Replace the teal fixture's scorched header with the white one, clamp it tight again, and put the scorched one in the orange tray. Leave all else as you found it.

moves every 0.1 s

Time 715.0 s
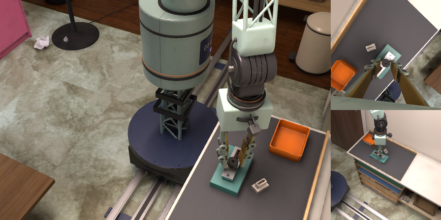C546 R551723418500600500400500500041e542530463

R500500500500539500500
R500500500500539499500
R500500500500540499500
R500500500500540500500
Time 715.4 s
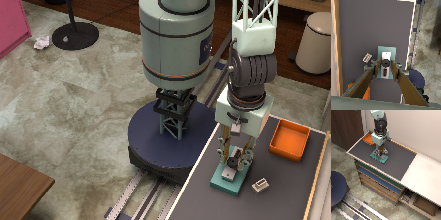C546 R551723418500600500418500557040e542530463

R500500500500540500500
R500500500500540500500
R499501500500539500500
R500500500500539500500
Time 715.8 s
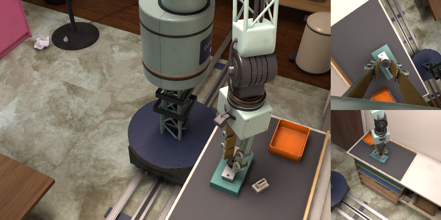C546 R551723418500600500464500593040e542530463

R500500500500540499500
R500500500500540499500
R500500500500540500500
R500500500500539500500
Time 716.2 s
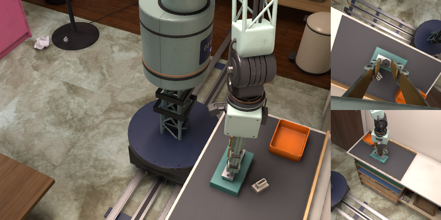C546 R551723418500600500524500597040e542530463

R500500500500539500500
R500501500500539500500
R501501500500528500500
R500500500500512500500
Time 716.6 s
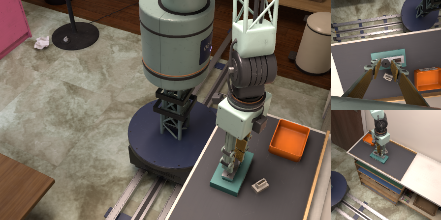C546 R551724418500600500570500571040e542530463

hold
R500500500500499500460
hold
hold
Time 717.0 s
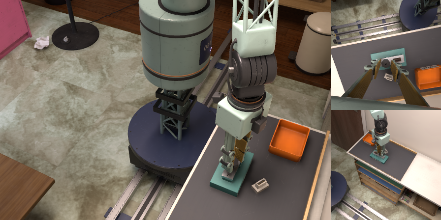C546 R551723418500600500571500570040e542530463

hold
hold
hold
hold
hold
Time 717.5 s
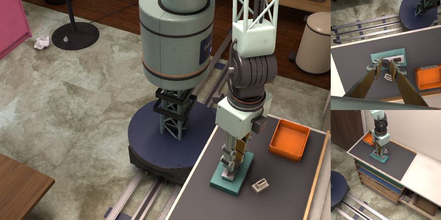C546 R551723418500600500571500570030e542530463

R500500500500483500500
R500500500500467500500
R500500500500461500500
R500500500500460500500
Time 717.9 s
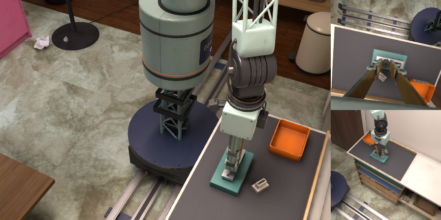C546 R551723418500600500539500592030e542530463

R500500500500460500500
R500500500500460500500
R500500500500459500500
R500500500500459500500
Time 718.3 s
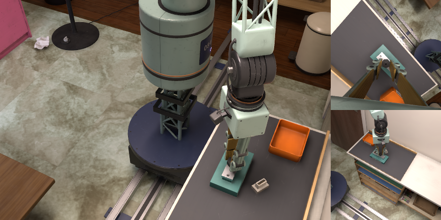C546 R551723418500600500471500596030e542530463

R500500500500460500500
R500500500500460500500
R500500500500460500500
R500500500500460500500
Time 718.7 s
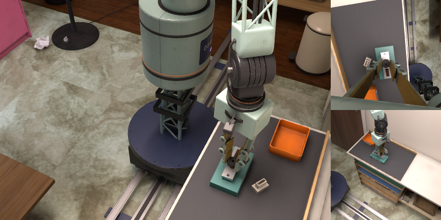C546 R551723418500600500421500562030e542530463

R500500500500460501500
R500500501499460500500
R500500501499460500500
R500500500500460501500
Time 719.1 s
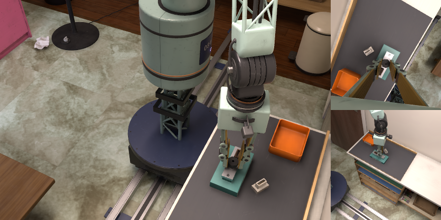C546 R551723418500600500401500514030e542530463

R500500500500460500500
R500500500500460500500
R500499500500460501500
R500499500500459500500
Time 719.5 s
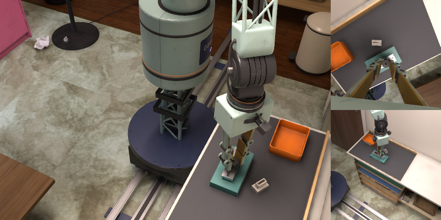C546 R551723418500600500414500448030e542530463

R500499501500459500500
R500499501499459501500
R500499500499460500500
R500499500500461500500
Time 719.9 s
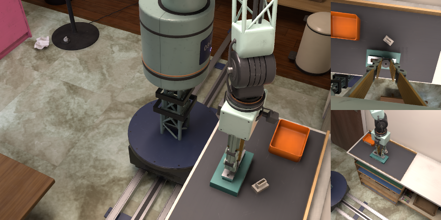C546 R551723418500600500460501408030e542530463

R500499500499460500500
R500499501499460500500
R500498500499461501500
R500498500499460501500
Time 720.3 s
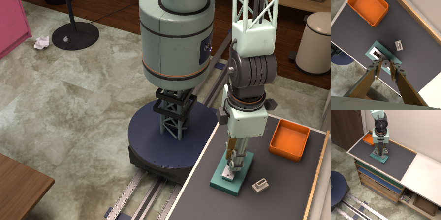C546 R551723418500600500519500402030e542530463

R500498500500459500500
R500498500500459500500
R500498501499459500500
R500498500500460500500
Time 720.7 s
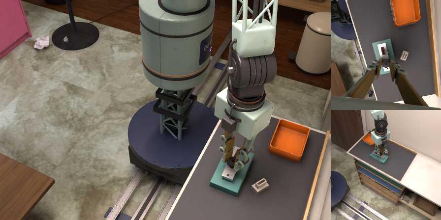C546 R551723418500600500573500431030e542530463

R500498500500460500500
R500497500500461500500
R500497500500461500500
R500497500500462500500
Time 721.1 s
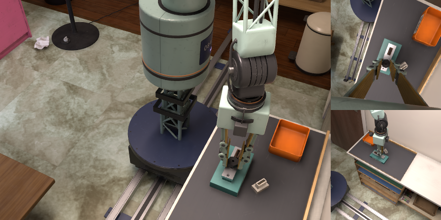C546 R551723418500600500597500477030e542530463

R500497500500475500500
hold
hold
R500497500500500500500
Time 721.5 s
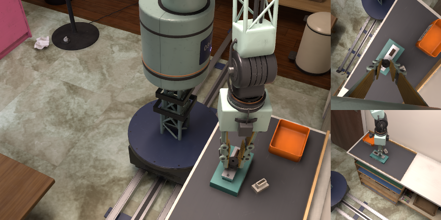C546 R551723418500600500600500499030e542530463

hold
hold
R500497500500500500510
hold
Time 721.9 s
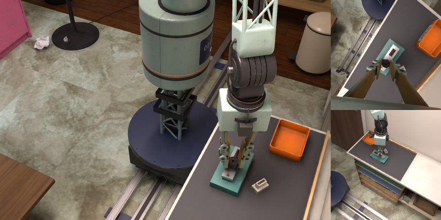C546 R551723418500600500600500499030e542530463

hold
hold
R500500501
hold
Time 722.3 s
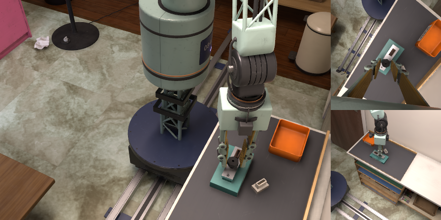C546 R551723418500600500600500499041e542529464

R500500500500502500500
R500500500500515500500
R500500500500531500500
R500501500500539500500
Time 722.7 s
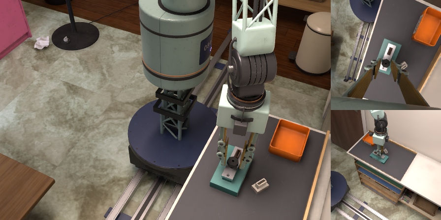C546 R551722418500600500597500476040e542529464

R500500500500540500500
R500500500500540500500
R500500500500540500500
R500500500500539500500
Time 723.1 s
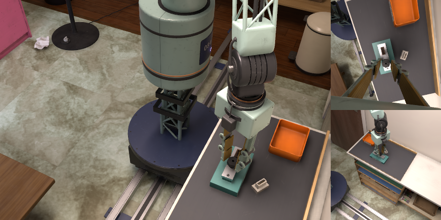C546 R551723418500600500560500420040e542529464

R500500500500539500500
R500500500500540500500
R501501500500540500500
R500500500500540500500
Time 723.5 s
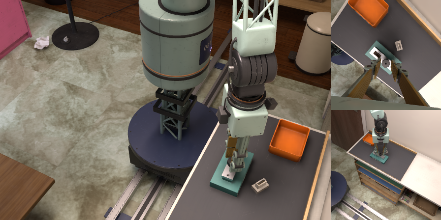C546 R551723418500600500504500400040e542530464

R500500500500540500500
R500500500500539500500
R500500500500539500500
R500500500500540500500
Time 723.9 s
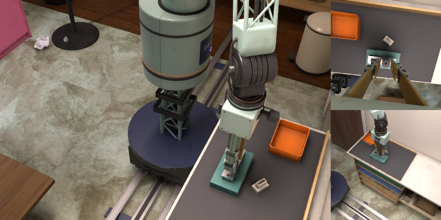C546 R551723418500600500447500415040e542530464

R500500500500540499500
R500501500500539499500
R500500500500539500500
R500500500500540500500
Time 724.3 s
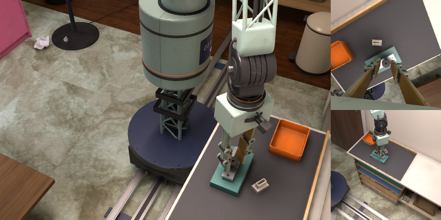C546 R551723418500600500411500453040e542530463

R500500500500540500500
R500500500500540500500
R501500500500540500500
R500500500500539500500
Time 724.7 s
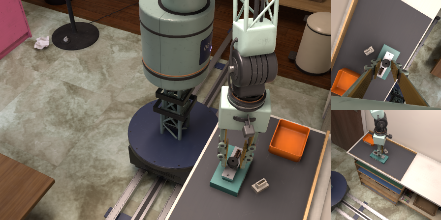C546 R551723418500600500402500520041e542530464

R500500500500539500500
R500500500500540499500
R500500500500540499500
R500500500500539500500
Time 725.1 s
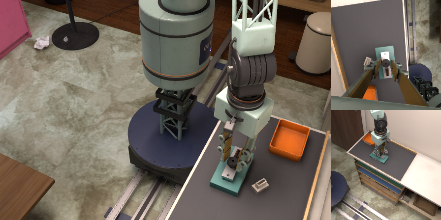C546 R551723418500600500431500572041e542530463

R500501500500539500500
R500501500500540500500
R500500500500540500500
R500500500500540500500
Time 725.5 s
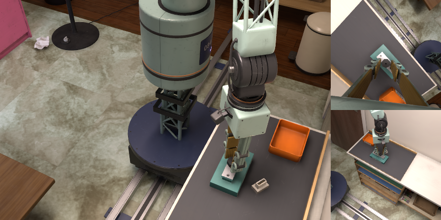C546 R551723418500600500484500599040e542530463

R500500500500539500500
R500500500500539499500
R500500500500540499500
R499500500500540500500
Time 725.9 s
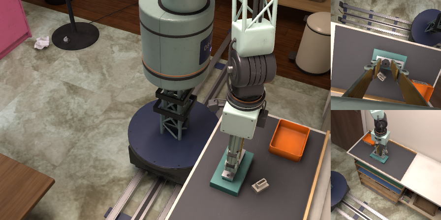C546 R551723418500600500536500593040e542530463

R500500500500539500500
R501500500500530500500
R500500500500515500500
hold
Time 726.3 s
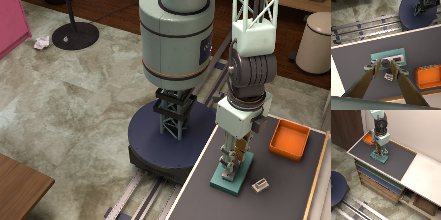C546 R551723418500600500572500569040e542530463

hold
R500500500500499500460
hold
hold
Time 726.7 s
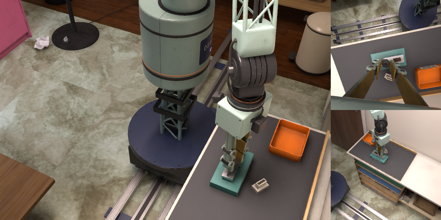C546 R551723418500600500572500570031e542530463

hold
hold
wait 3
R500500500500483500500
R500499500500467500500
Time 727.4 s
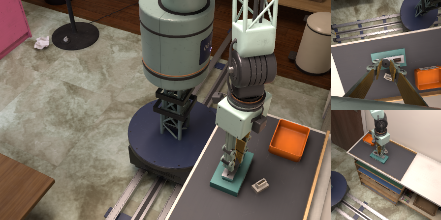C546 R551723418500600500564500577030e542530463

R500499500500460500500
R500499500500459500500
R500500500500459500500
R500500500500460500500
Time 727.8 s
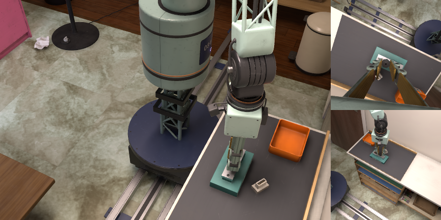C546 R551723418500600500509500600030e542530463

R500499500500460500500
R500499500500460500500
R500500500500460501500
R500500500500460500500
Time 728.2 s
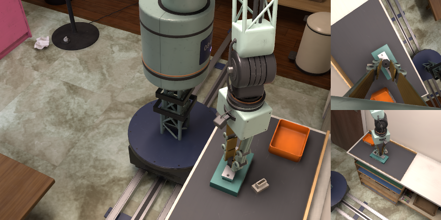C546 R551723418500600500457500590030e542530463

R500500501499460500500
R500500500499460501500
R500499500500460500500
R500499500500460500500
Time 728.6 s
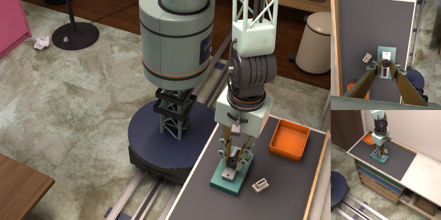C546 R551723418500600500410500543030e542530463

R500499500500459500500
R500499500500459500500
R500500500500460500500
R500500500499460501500
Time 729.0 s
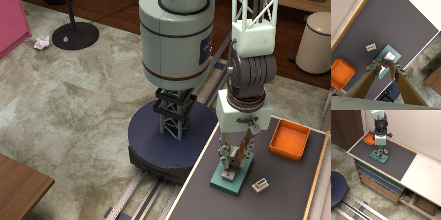C546 R551723418500600500401500483030e542530463

R500499500499460500500
R500499500500460500500
R500499500500460501500
R500499500500460500500
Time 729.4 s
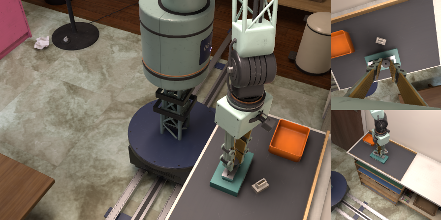C546 R551723418500600500424500435030e542530463

R500499500500459500500
R500499501499459501500
R500499500500460500500
R500498500500461500500
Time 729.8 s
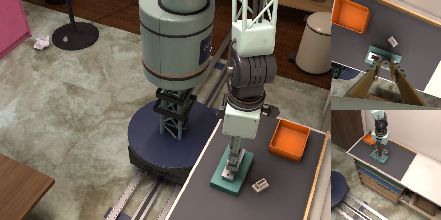C546 R551723418500600500475500403030e542530463

R500498500499460500500
R500498500499460500500
R500498500499461500500
R500498500499460500500
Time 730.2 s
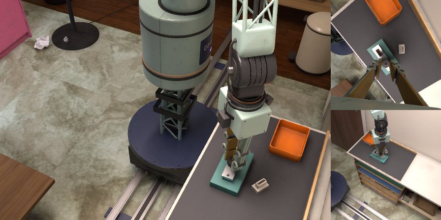C546 R551723418500600500541500409030e542530463

R500498500499460500500
R500498500500460500500
R500497500499460500500
R500497501499459500500
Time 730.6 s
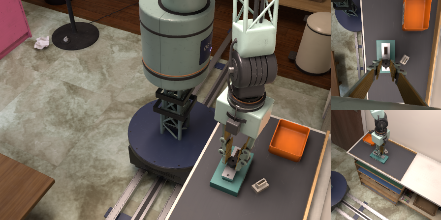C546 R551723418500600500582500443030e542530463

R500497500500460500500
R500497500500463500500
R500497500500477500500
R500497500500492500500
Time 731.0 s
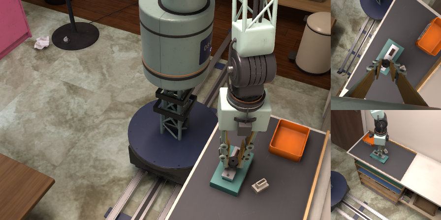C546 R551723418500600500600500496030e542530463

hold
hold
R501497500500500500510
hold
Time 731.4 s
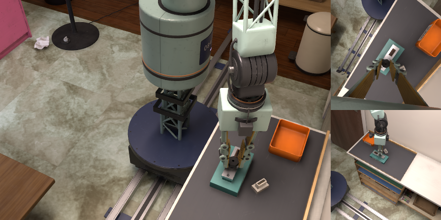C546 R551723418500600500600500499030e542530463

hold
hold
R499501501500503500500
R500501501500517500500
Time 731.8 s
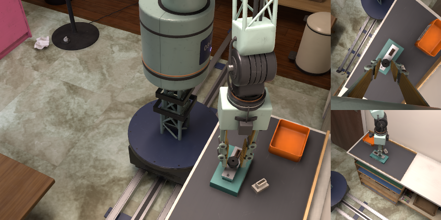C546 R551722418500600500600500497041e542529464

R500500500500532500500
R500500499500539500500
R500500500500540500500
R500501500500540500500
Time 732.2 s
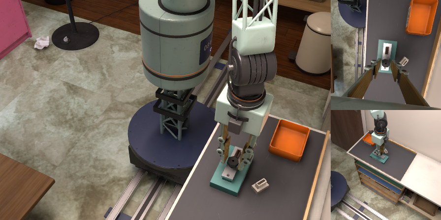C546 R551722418500600500588500453040e542529464

R500501500500540500500
R500500500500540500500
R500500500500540500500
R500500500500539500500
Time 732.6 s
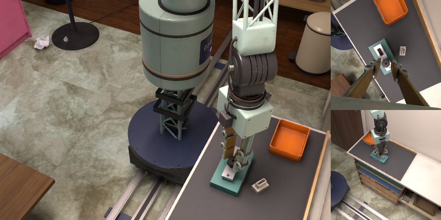C546 R551722418500600499538500408040e542529464

R500500500500539500500
R500500500500540499500
R500500500500540499500
R500501500500540500500
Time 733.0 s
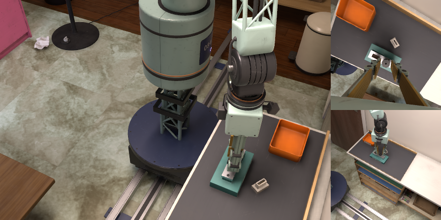C546 R551723418500600499487499401040e542529464

R500500500501539500500
R500500500500539500500
R500500500500540500500
R501500501500540500500
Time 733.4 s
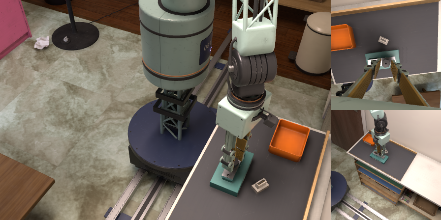C546 R551723418500600500428500431040e542529464

R500500500500540500500
R500500500500539500500
R500501500500539499500
R500501500500540499500
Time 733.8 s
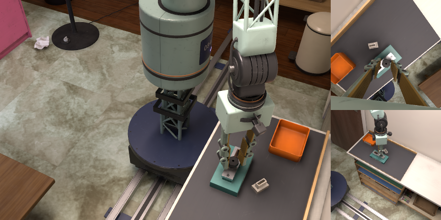C546 R551723418500600500401500484040e542530464

R500500500500540500500
R500500500500539500500
R500500500500539500500
R500500500500540500500
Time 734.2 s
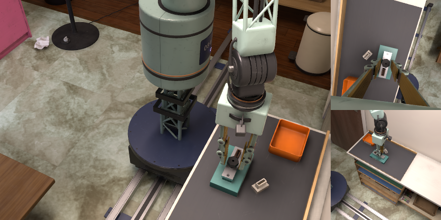C546 R551723418500600500410500543040e542530464

R500500500500537500500
R500500500500523500500
hold
hold
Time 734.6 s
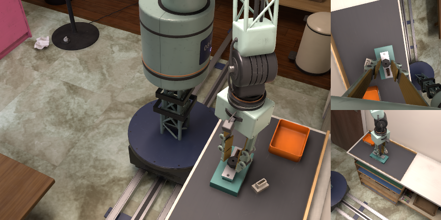C546 R551723418500600500431500572041e542530464

R500500500500499500460
hold
hold
hold
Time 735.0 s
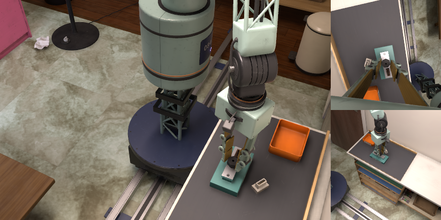C546 R551723418500600500430500572036e542530464

hold
hold
hold
hold
R500500500500484500500
